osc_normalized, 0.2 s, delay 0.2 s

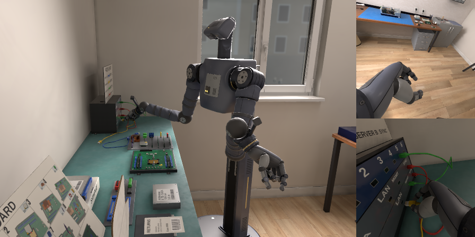R 352 -756 59, 67 -35 -65, -50 -87 -4, 0, tips 13 38 124, 17 60 125, 7 45 63, -10 43 56, -22 42 51. L 339 646 170, 37 62 -70, 92 -34 19, 17, tips 15 -24 124, 15 -69 125, 6 -43 74, -9 -40 65, -22 -39 59. Base. Camera 980 1168 577, -48 -84 -25, -87 49 1

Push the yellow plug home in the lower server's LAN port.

[0.009, -0.005, 0.008, 0.016, -0.015, -0.029, 1.00, 0.000, 0.000, 0.000, 0.000, 0.000, 0.000, 0.000, 0.000, 0.000, 0.000, 0.000, 0.000, 0.000, 0.000, 0.000, 0.000, 0.000, 0.000, 0.000, 0.000, 0.000, 0.65, 0.000, 0.000, 0.000, 0.000, 0.000, 0.000, 0.000, 0.000, 0.000, 0.000, 0.000, 0.000, 0.000, 0.000, 0.000, 0.000, 0.000, 0.000]
